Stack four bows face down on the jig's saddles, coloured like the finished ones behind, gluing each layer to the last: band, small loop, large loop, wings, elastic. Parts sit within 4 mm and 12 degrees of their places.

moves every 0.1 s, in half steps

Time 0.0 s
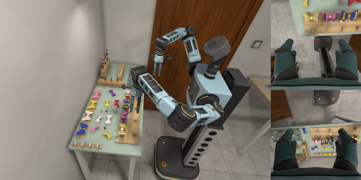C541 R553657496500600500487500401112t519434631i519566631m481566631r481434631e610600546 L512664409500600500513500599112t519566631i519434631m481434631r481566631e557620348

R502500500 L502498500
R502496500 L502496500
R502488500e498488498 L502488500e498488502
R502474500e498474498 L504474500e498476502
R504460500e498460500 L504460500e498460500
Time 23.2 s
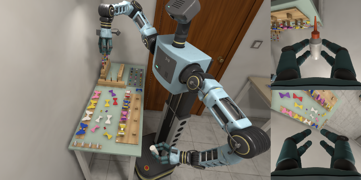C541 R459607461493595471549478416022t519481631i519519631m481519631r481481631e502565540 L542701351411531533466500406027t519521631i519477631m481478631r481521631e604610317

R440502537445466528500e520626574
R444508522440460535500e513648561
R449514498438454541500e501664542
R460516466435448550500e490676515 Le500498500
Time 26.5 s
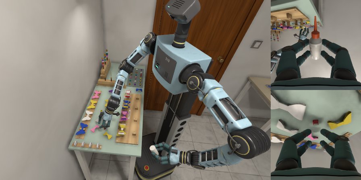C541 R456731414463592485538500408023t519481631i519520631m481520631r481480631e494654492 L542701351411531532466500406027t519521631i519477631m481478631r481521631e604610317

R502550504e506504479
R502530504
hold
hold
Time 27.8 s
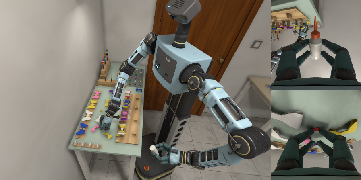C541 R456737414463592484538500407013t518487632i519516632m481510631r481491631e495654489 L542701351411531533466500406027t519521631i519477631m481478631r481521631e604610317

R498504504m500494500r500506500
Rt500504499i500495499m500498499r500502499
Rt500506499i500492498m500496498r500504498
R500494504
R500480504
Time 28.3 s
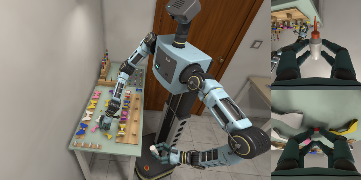C541 R456737414463592485538500407012t518488631i519516632m481507631r481493631e495654489 L542701351411531533466500406027t519521631i519477631m481478631r481521631e604610317

R500460502m500497498r500503498
R500440502
R500422504
R500406502
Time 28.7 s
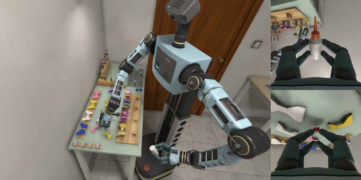C541 R456729414463592485538500407012t518488632i519516632m481507630r481494630e493653493 L542701351411531533466500406027t519521631i519477631m481478631r481521631e604610317

R500406504
R500422502
R500446502
R500470502
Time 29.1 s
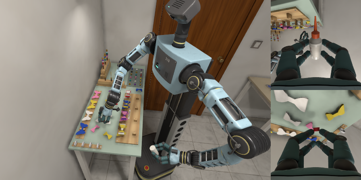C541 R456716414463591485538500407012t518488632i519516632m481507630r481494630e490650496 L542701351411531533466500406027t519521631i519477631m481478631r481521631e604610317

hold
hold
hold
hold
B500500495
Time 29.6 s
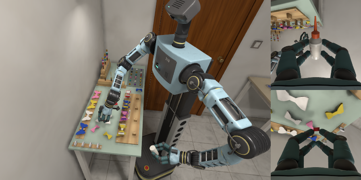C541 R456714414463592485538500407012t518488632i519516632m481507630r481494630e490650497 L542701351411531533466500406027t519521631i519477631m481478631r481521631e604610317

B500499481
B499498463
B499498452
B499498452
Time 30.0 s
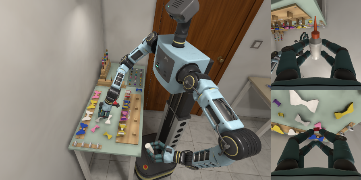C541 R454714423462592488531500405012t518488632i519516632m481507630r481494630e495650505 L536701354413531539459500409027t519521631i519477631m481478631r481521631e592610316

B500498463
B500499482
hold
hold
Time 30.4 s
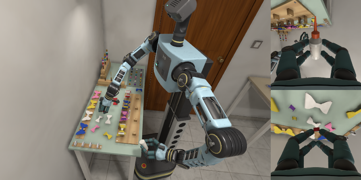C541 R453714435461592491523500403012t518488632i519516632m481507630r481494630e500650510 L528701359417531546451500413027t519521631i519477631m481478631r481521631e583610315

hold
hold
hold
R514500517500494500500
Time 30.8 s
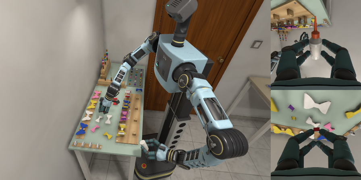C541 R453714434461592491523500403012t518488632i519516632m481507630r481494630e500650510 L528701358417531546451500413027t519521631i519477631m481478631r481521631e584610315

R533498528500486500500
R560498554500472500500
R583500575500460500500
R603500595500450500500
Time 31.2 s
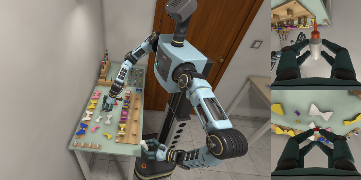C541 R461714441462591486535500406012t518488632i519516632m481507630r481494630e502649521 L528701358417531546451500413027t519521631i519477631m481478631r481521631e584610315

R617500606500444500500e546444636
R625500611500442500500e549428633
R625500611500442500500
R616500602500446498500
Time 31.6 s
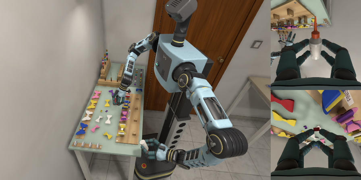C541 R480714457467591475562501422012t518488632i519516632m481507630r481494630e510639542 L528701359417531546451500413027t519521631i519477631m481478631r481521631e584611315

R605500593500450498500e570430589
R596500586500454498500e585442575
R596500586500454500500e594440568
R599500589500452500500e591430560
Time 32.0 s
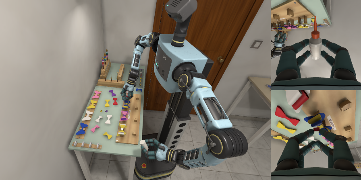C541 R494714470475591468579500439012t518488632i519516632m481507630r481494630e523628556 L528701359417531546451500413027t519521631i519477631m481478631r481521631e583611315

R594500586502454502500e572424548
R585502577502458502500e554428536
R576504566502464500500e537436526
R571508560500466500500e534446518
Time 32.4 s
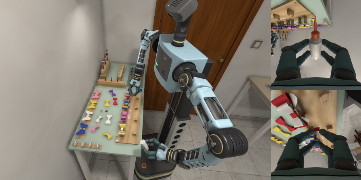C541 R511714484484591463593501462012t518488632i519516632m481507630r481494630e534616563 L528701359417531546451500413027t519521631i519477631m481478631r481521631e583611315

R562534553500460500500e523474509
R552560546500454500500e516508500
R532570533500462500500
R516564518500476500500
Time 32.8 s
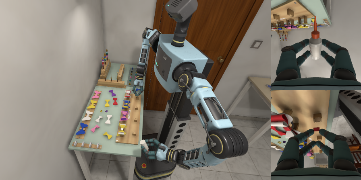C541 R519720491492591460598501482012t518488632i519516632m481507630r481494630e537615564 L528701359417531546451500413027t519521631i519477631m481478631r481521631e584610315

R507542505500488500500
hold
hold
hold
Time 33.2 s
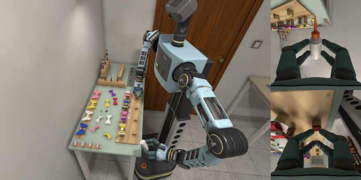C541 R520727493495591459599501490012t518488632i519516632m481507630r481494630e539619563 L528701359417531546451500413027t519521631i519477631m481478631r481521631e584610315

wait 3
R500500500
hold
R498500500
hold
R500500500
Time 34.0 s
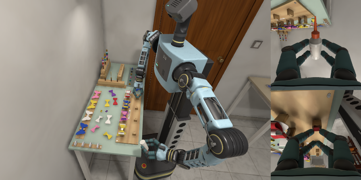C541 R520727492495591459599501490012t518488632i519516632m481507630r481494630e539619563 L528701359417531546451500413027t519521631i519477631m481478631r481521631e584610315

hold
hold
R502502500
R504504500
R504506500
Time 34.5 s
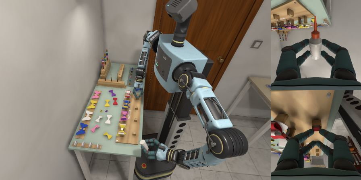C541 R520727492495591459599501490012t518488632i519516632m481507630r481494630e539620562 L528701359417531546451500413027t519521631i519477631m481478631r481521631e584610315

R502506500
R500506500
R500506500
hold
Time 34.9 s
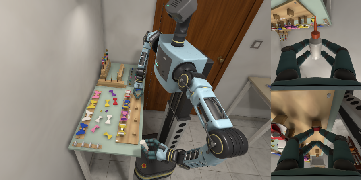C541 R520728492495591459599501490012t518488632i519516632m481507630r481494630e540621562 L528701359417531546451500413027t519521631i519477631m481478631r481521631e584610315

hold
hold
Rt500502499i500496499m500499499r500501499
Rt500501500i500501500m500499500r500499500
Rt500498500i500502500m500502500r500498500
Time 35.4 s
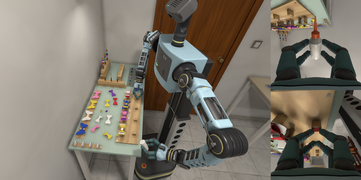C541 R520729492495591459599501490013t518488632i519517632m481507630r481493630e540621562 L528701359417531546451500413027t519521631i519477631m481478631r481521631e584610315

Rt500496500i500504500m500504500r500496500
Rt500491499i500508499m500511500r500490500
Rt500493499i500506499r500490500
Rt500496500i500501500m500508501r500492501
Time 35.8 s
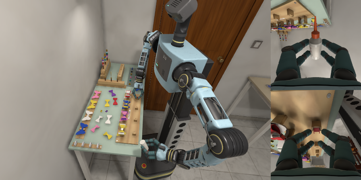C541 R520729492495591459599501490026t518480631i519523631m481515630r481485630e540621562 L528701359417531546451500413027t519521631i519477631m481478631r481521631e584610315

Ri500497500
R502492500t500501500
R502478500502502498500m500502500r500498500
R496456498504512496500r500499500
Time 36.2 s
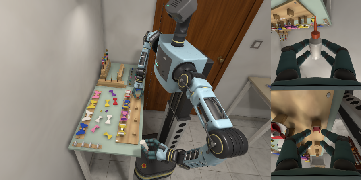C541 R521727492495591460599500490024t518480631i519520631m481519631r481481631e540620562 L528701359417531546451500413027t519521631i519477631m481478631r481521631e584610315

R489436495505528493500i500499500m500501500
R460434482509544491500
R420450465511554489500
R379470447513562487500e527594471
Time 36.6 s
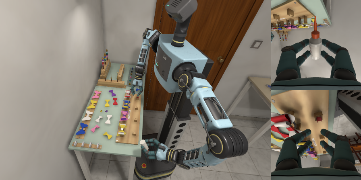C541 R517719491493593464596497474023t518480631i519520631m481520631r481481631e538616563 L528701359417531546451500413027t519521631i519477631m481478631r481521631e584611315

R358484438510564485500e524640443
R351492430510566485500e502660415
R349496427510566485500
R347496427512566485500
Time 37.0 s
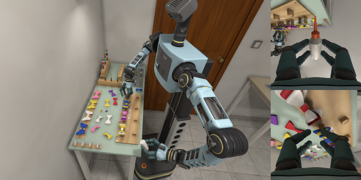C541 R494717482490596474580493440023t518480631i519520631m481520631r481481631e540640552 L528701359417531546451500413027t519521631i519477631m481478631r481521631e584610315

R345496427512566485500
R345496427512566485500
R345496429515566486500
R347500429515566486500e373526355
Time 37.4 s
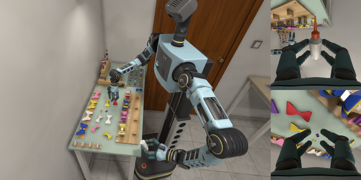C541 R469717470491598484552491415023t518480631i519520631m481520631r481481631e526657529 L528701359417531546451500413027t519521631i519477631m481478631r481521631e584610315

R349506431515566486500e358486365
R370526440515566486500e366464380
R403556461515568486500e392454396
R442574482513558490500e428462416
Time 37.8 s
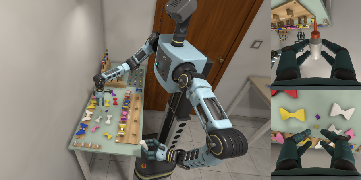C541 R444721457498600496512496401023t518480631i519520631m481520631r481481631e504654507 L528701358417531546451500413027t519521631i519477631m481478631r481521631e584610315

R472574499509540495500e461476440
R491556507504522500500e484488464
R499534508
hold
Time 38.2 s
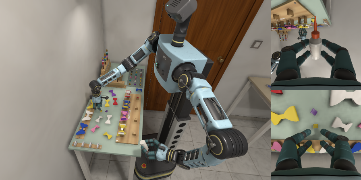C541 R440730457501600500494500400023t518480631i519520631m481520631r481481631e499651499 L528701358417531546451500413027t519521631i519477631m481478631r481521631e584610315

hold
hold
hold
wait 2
R502500504
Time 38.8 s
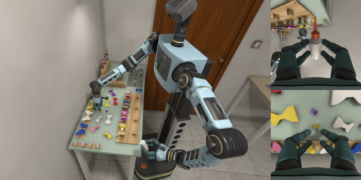C541 R440731457500600500494500400023t518480631i519520631m481520631r481481631e499651499 L528701359417531546451500413027t519521631i519477631m481478631r481521631e583610315

hold
R502498504
R502498504
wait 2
R502518500500498500500
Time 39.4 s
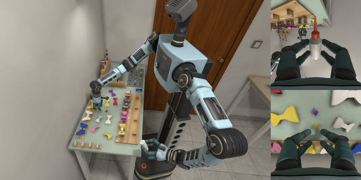C541 R440731457500600500494500400023t518480631i519520631m481520631r481481631e499651499 L528701358417531546451500413027t519521631i519477631m481478631r481521631e583610315

R504536498500496500500
R504546498
R502544500
R502530502
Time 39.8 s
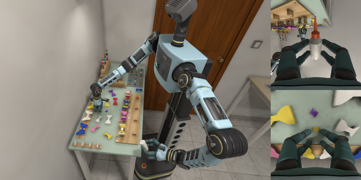C541 R440737457500600500496500400023t518480631i519520631m481520631r481481631e499651495 L528701358417531546451500413027t519521631i519477631m481478631r481521631e583610315

hold
hold
hold
hold
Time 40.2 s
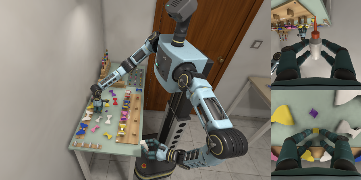C541 R440739457500600500496500400023t518481631i519520631m481520631r481481631e499650493 L528701358417531546451500413027t519521631i519477631m481478631r481521631e583610315

Rt500505500i500495500m500495500r500505500
hold
Rt500505500i500495500m500495500
Rt500505500i500494500m500495500r500505500
